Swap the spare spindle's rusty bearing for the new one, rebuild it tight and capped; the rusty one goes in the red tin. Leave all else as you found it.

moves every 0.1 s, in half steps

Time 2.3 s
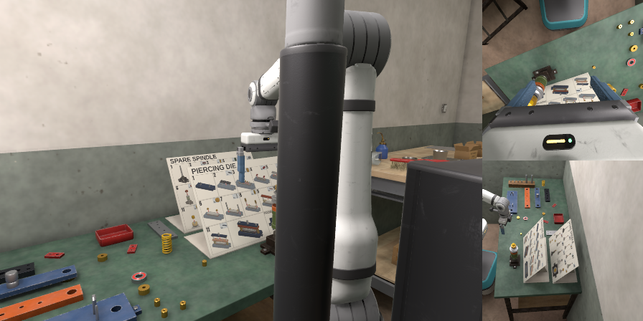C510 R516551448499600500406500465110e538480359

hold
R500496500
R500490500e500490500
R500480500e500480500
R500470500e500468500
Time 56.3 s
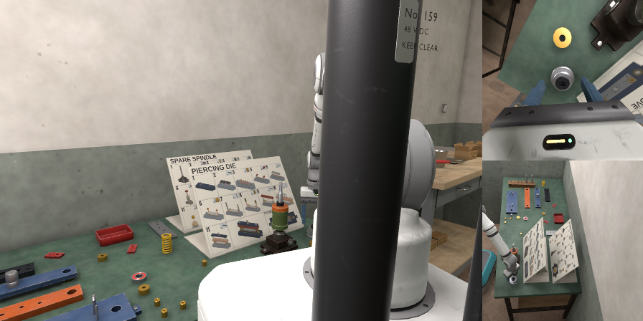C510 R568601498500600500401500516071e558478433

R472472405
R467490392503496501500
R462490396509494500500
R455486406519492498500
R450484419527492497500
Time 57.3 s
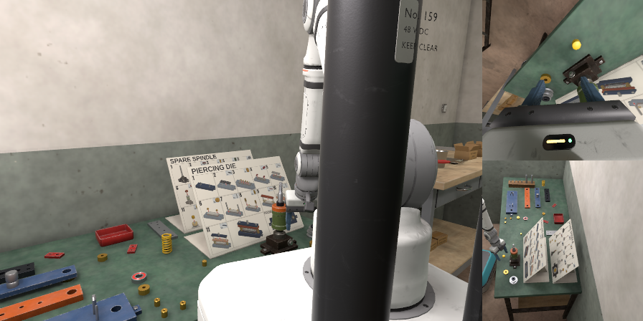C510 R547592462501592538400500503071e546449414

R457484482538490501500
R458486484538490502500
R460488489538490502500
R463496519534492502500
R467504552527492501500
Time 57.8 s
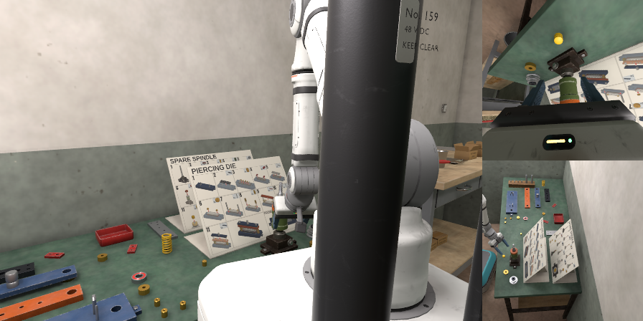C510 R537588460496575566400500494071e539452417

R479512575
R489516577505498502500
R495512562
R497508541
R498504521
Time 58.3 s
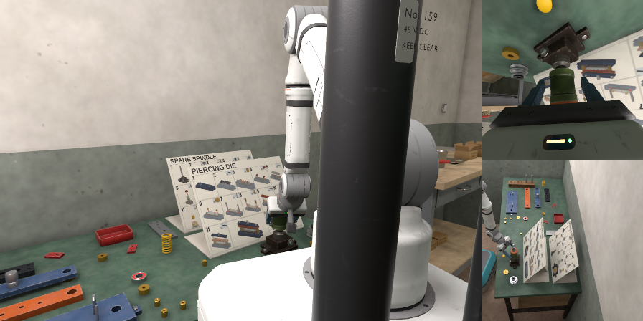C510 R534592477494571570400499492071e538458423

hold
hold
R500500500500500500460
R500500500500500500460
R500500500500500500460
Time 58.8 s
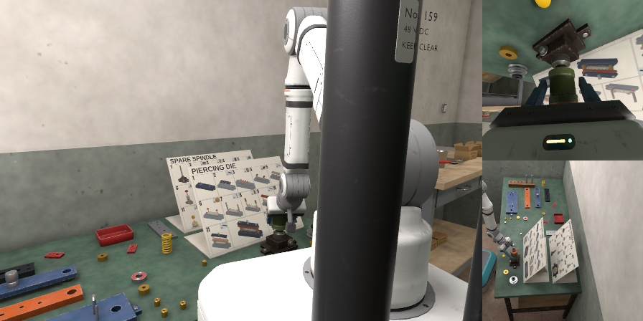C510 R534592478494571570400499492059e538459423

R499498498500500500460
R499498498500500500460
R500498500500500500490
R500498500500500500490
R500498500500500500490
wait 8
R500484500
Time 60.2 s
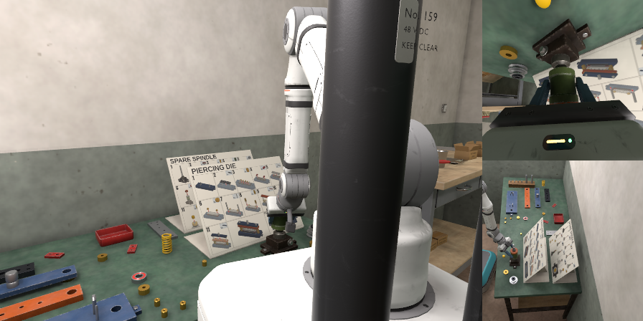C510 R534592478494571570400500492052e538459423

R500466500
R500442500502500499500
R501428497
R501414497
R502408499
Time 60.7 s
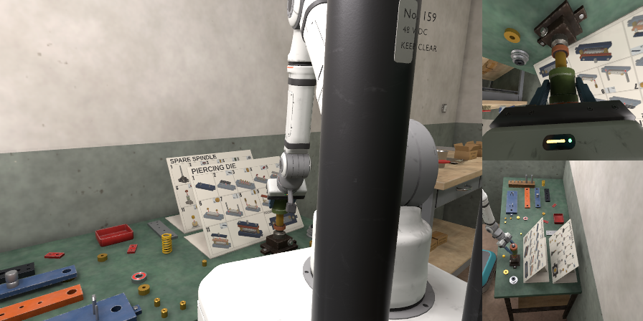C510 R534576478495571570400500492052e539447413

R500406500
R500410500
R500410500
R502412499
R502430499
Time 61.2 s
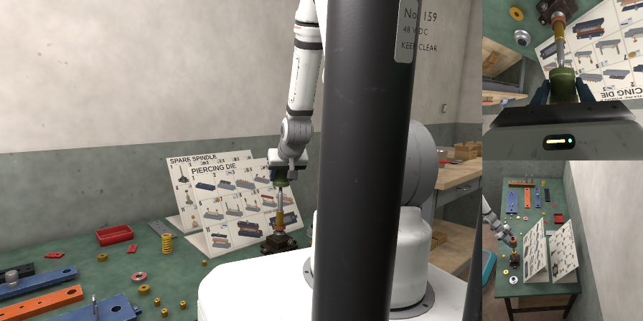C510 R534554478494571570400500492052e540432394

R497450497
R478474486502496499500
R456486470502490499500
R434498451500484500500
R421508441501480502500
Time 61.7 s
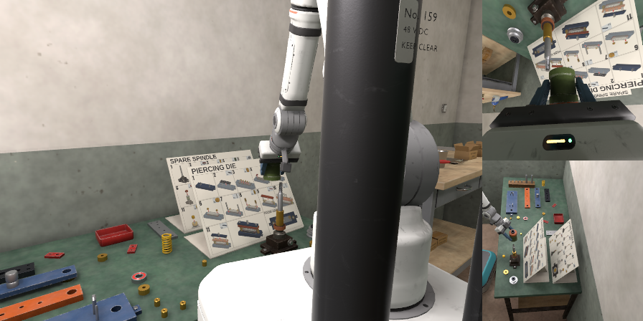C510 R524550471489571569401500484052e538428386

R423534442501480502500
R431560450501482502500
R447586460500486500500
R459598468500488500500
R467602471500490500500
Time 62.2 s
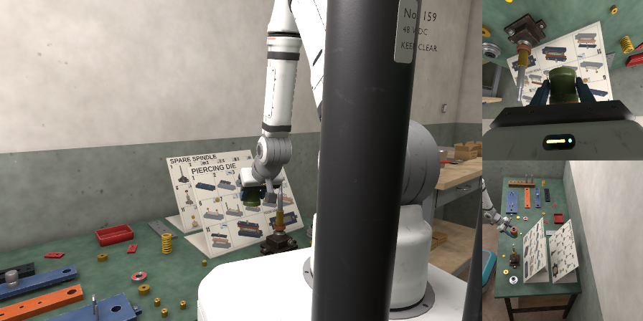C510 R509569460480571568404500471052e528436397

R469600470500492500500
R469600470501492502500
R470600472501492502500
R477602478500492500500
R484600485500494500500
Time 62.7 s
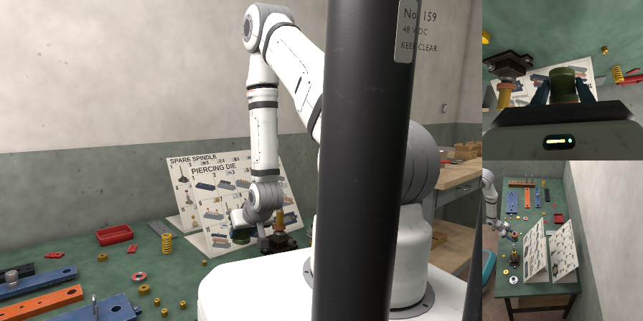C510 R502596454475571566406500465052e516459418

R493588490
R499568494
R500542496
R501526497502500499515
R500512500
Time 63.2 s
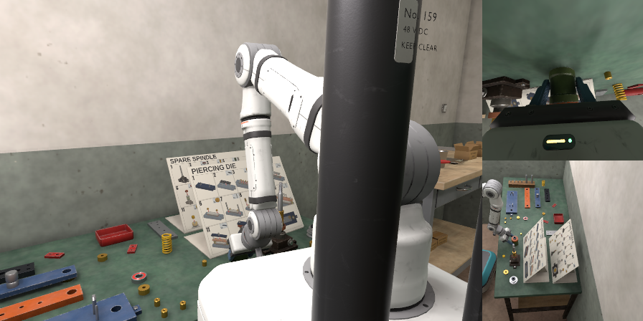C510 R501610454475571566407500464053e511477427

hold
hold
R501500497
hold
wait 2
R500474500
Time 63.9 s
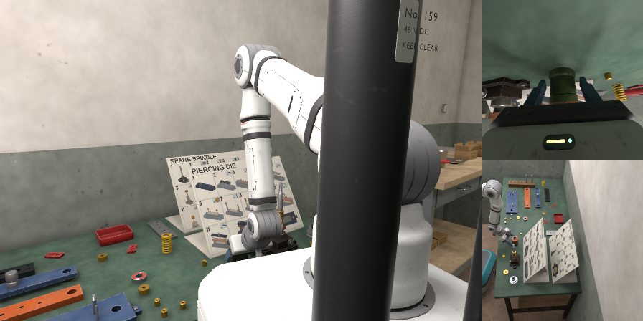C510 R501610454475571566407500464067e511477428

R500446500
R500414500
R504402500
R519400507500504500500
R538416511500510500476
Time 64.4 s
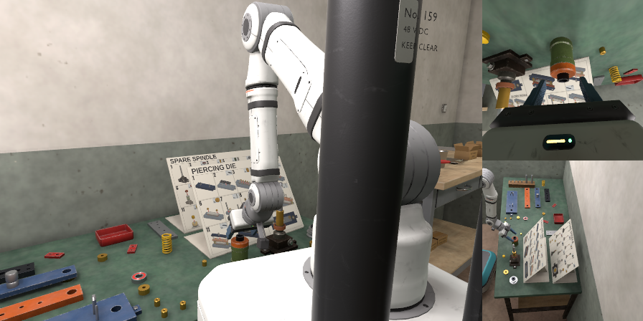C510 R502590454476571566406500465067e517456416

R568452520500518500500
R595486525500524500500
R608504530500526500500
R607508533500526500500
R589512547500522500500
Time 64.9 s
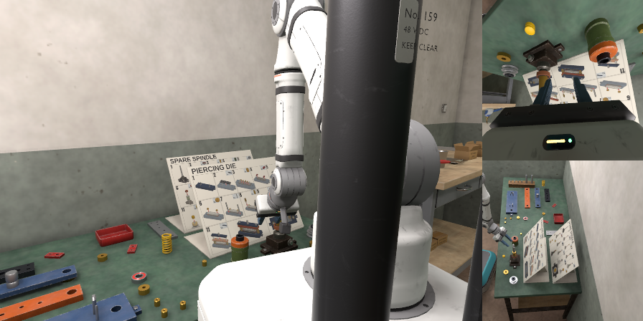C510 R525585460488571570401500484043e532451416

R567516566500518500500
R536516576500512500500
R510514570
R496510554
R495508537
